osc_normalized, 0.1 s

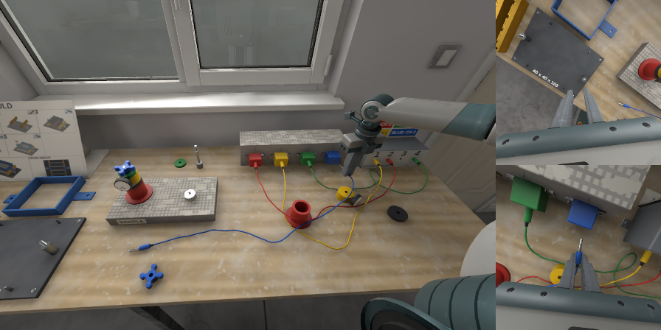R 516 -569 57, 0 0 -100, -11 -99 0, 12. L 559 430 212, 0 0 -100, 45 -89 0, 24. Base. Camera 132 -29 594, 69 -25 -68, -34 -94 0

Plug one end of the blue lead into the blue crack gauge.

[0.032, 0.002, -0.009, 0.001, 0.000, -0.027, 0.99, 0.000, 0.000, 0.000, 0.000, 0.000, 0.000, 0.62, 0.000, 0.000, 0.000]
